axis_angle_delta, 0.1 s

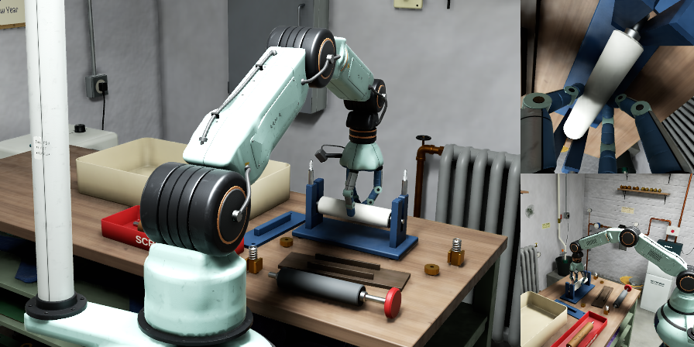R 653 -46 80, 0 0 -100, 99 -12 -1, 22, tips 0 -44 145, 4 4 146, -5 4 146. Base. Camera -835 -469 638, 87 39 -30, 41 -91 0

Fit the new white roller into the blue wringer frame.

position: 0.0 0.0 -1.5; rotation: -0.10 0.58 0.81 0.1; gripper: 3.9; thumb: 0.0 4.2 -1.8; index: -3.9 -2.4 -4.9; middle: 3.9 -2.4 -4.9
base: 0.0 0.0 0.0
